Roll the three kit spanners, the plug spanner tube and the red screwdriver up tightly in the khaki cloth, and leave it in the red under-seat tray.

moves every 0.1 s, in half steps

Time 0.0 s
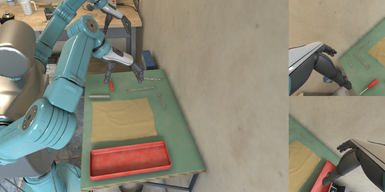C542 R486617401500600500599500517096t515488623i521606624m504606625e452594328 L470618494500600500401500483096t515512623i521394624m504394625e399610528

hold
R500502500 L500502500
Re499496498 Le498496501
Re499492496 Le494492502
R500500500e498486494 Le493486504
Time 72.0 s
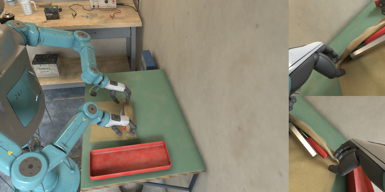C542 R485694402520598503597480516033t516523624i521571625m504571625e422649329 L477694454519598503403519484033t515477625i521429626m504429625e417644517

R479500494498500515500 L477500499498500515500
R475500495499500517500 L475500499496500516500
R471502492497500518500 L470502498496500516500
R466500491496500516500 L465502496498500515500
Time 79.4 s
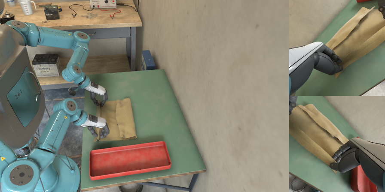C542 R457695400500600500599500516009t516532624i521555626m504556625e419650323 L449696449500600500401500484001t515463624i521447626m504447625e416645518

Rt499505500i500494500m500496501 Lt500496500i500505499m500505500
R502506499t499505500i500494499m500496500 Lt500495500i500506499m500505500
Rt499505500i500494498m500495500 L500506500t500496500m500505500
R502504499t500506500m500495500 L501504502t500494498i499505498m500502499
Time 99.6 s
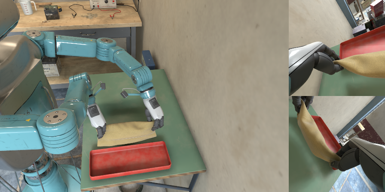C542 R462676384500600500551500414001t514535624i520551626m504552626e450611337 L516676395499600500435500576001t517463624i522444626m504450624e459630472

R509520441e496480453 L511522438
R510520449e496498459 L510520451
R506520458 L508520458
R504520465 L506520465
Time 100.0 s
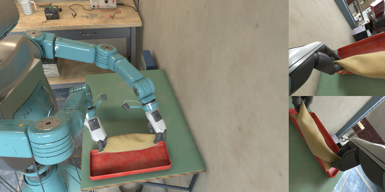C542 R464681373500600500550500414001t514535624i520551626m504552626e449609328 L518681383500600500435500576001t517463624i522444626m504450624e460632460

R504520470 L504520470
R505520474 L505520475
R504520478 L506520477
R503518480 L504518480
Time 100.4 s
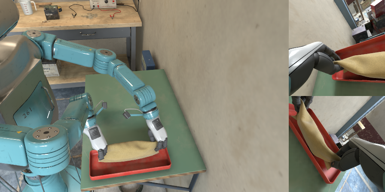C542 R465686368500600500551500414001t514535624i520551626m504552626e448611323 L519686377500600500435500576001t517463624i522444626m504450624e460634453

R503518480 L503518480
R503516480 L503516482
R503514482 L504514484
R504514484 L503514482
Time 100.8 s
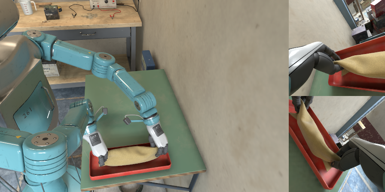C542 R466689363500600500551500414001t514535624i520551626m504552626e448613320 L520689374500600500435500576001t517463624i522444626m504450624e459635448

R502514485 L504514484
R502514485 L502514485
R502514485 L502514485
R503510489 L501510489
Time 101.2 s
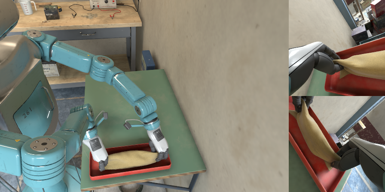C542 R466692360500600500551500414001t514535624i520551625m504552626e447614317 L520692370500600500435500576001t517463624i522444626m504450624e458636443

hold
hold
hold
hold
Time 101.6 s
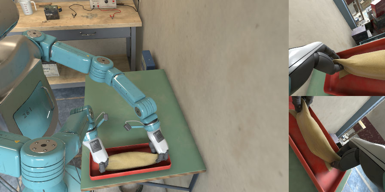C542 R467693360500600500551500414001t514535624i520551625m504552626e447615317 L520692370500600500435500576001t517463624i522444626m504450624e458636442

hold
L502502499
hold
hold
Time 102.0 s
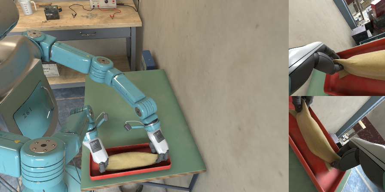C542 R467693360500600500551500414001t514535624i520551625m504552626e447615317 L521693370500600500435500576001t517463624i522444626m504450624e458636442

hold
hold
hold
hold
L500502500
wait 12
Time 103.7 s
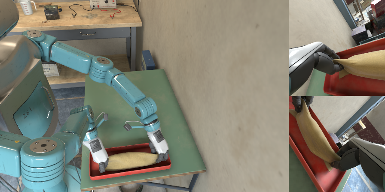C542 R467693360500600500551500414001t514535624i520551625m504552626e447615317 L520693370500600500435500576001t517463624i522444626m504450624e458636442

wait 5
R500502500t503519493i500488495m500494497 Lt500482493i498513495m500502499
Rt502508497i501499499m500503499 Lt499493497i498504497m500494500
Rt502495500i501510500m500511500 Lt498506499i499493499m500488501
Rt501490500i500515500m500511499 Lt498511500i499490499m500487501
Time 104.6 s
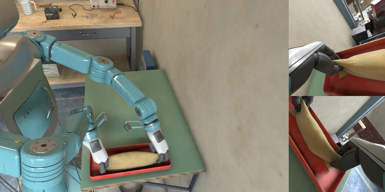C542 R467693360500600500551500414008t515535624i521556625m504559625e447615317 L520693370500600500435500576009t515465624i521440625m504442624e458636442

Rt501488501i500517500m500512500 Lt499512501i500490500m500486501
Rt500493500i500509500m500507500 Lm500492501
Rt500498500i500503500 Lt500502500i500498500
Ri500499500
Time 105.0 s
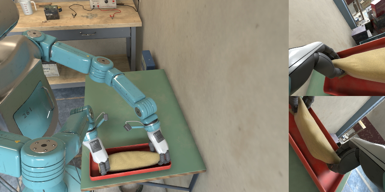C542 R467693360500600500551500414027t515526624i521568625m504567625e447615317 L521693370500600500435500576027t515474624i521432625m504432625e458636442

R498494499 L502494499i500501500m500501500
R495482497 L504482501
R493472498e498476494 L506472500
R493464498 L509466502
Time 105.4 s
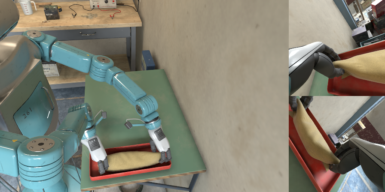C542 R465689359500600500551500414027t515526624i521567625m504568625e447612316 L521689370500600500435500576026t515474624i521433625m504433625e458635442

R494456500 L507456502
R497446503 L503444503
R497440511e495452506 L499438511
R496434522e495430525 L496434522
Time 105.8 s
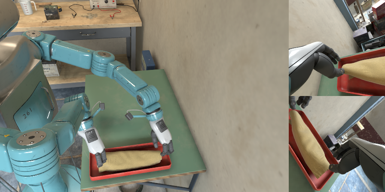C542 R465677361500600500551500414027t515526624i521567625m504568625e446605315 L522677371500600500435500576026t515474624i521433625m504433625e460630444

R496440528 L496440528
R495452526e492442529 L495452526
R497470518 L497470518
hold
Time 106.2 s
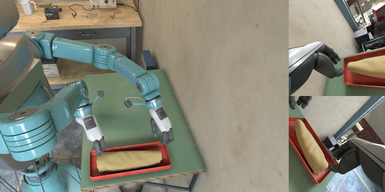C542 R464668366500600500551500414027t515526624i521567625m504568625e445593321 L521668376500600500435500576026t515474624i521433625m504433625e461625451

hold
L499500498
R500500500
hold
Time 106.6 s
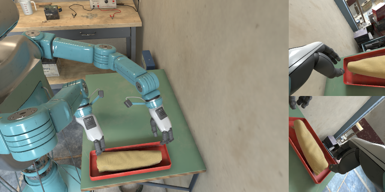C542 R464668366500600500551500414027t515526624i521567625m504568625e445593321 L521668376500600500435500576026t515474624i521433625m504433625e461625451

hold
hold
hold
hold
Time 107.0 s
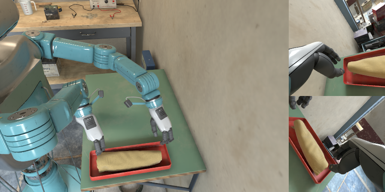C542 R464668366500600500551500414027t515526624i521567625m504568625e445593321 L521668376500600500435500576026t515474624i521433625m504433625e461625451

hold
hold
hold
hold
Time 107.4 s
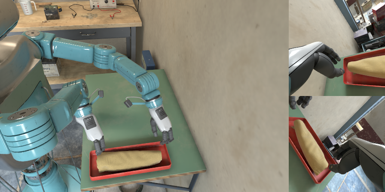C542 R464668366500600500551500414027t515526624i521567625m504568625e445593321 L521668376500600500435500576026t515474624i521433625m504433625e461625451

done
